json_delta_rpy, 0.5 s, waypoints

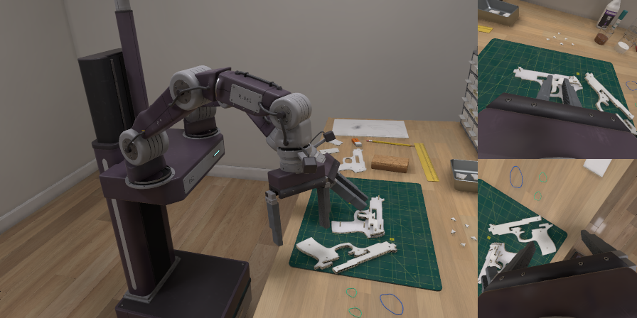R 543 -359 89, 10 -10 -99, -71 -70 0, 110. L 659 -154 55, 79 -5 -62, -6 -100 0, 25. Camera 662 -1029 565, -32 86 -41, 94 32 -7

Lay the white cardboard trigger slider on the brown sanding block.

{"right": {"position": {"x": 0.1, "y": 0.0, "z": 0.0}, "rotation": {"roll": -0.1, "pitch": 0.0, "yaw": 0.0}}, "left": {"position": {"x": 2.1, "y": 1.7, "z": -30.1}, "rotation": {"roll": 0.0, "pitch": 0.1, "yaw": 0.5}}}
